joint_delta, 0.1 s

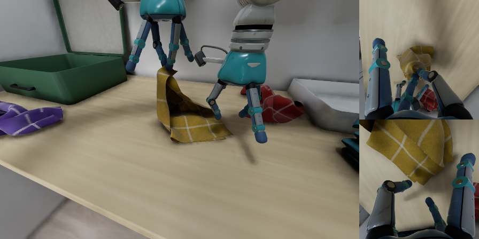R joints 89 41 -88 105 -90 75 -20, 417 -103 864, 0 0 -100, 21 -98 0, 43, tips 0 -28 123, 94 0 111, 0 29 123, -95 0 110. L joints 99 32 -82 84 -79 84 117, 474 44 960, 0 0 -100, 70 71 0, 0, tips 0 3 124, 85 0 118, 0 -7 127, -81 0 120. Torso joints 405. Base. Head 2 34. Camera 166 3 1015, 83 3 -56, 4 -100 0

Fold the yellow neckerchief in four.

R496476496479489495460499i503500497m500500500r498500499 L513510509507513514501500t500469475i500500500m500545457r497500497
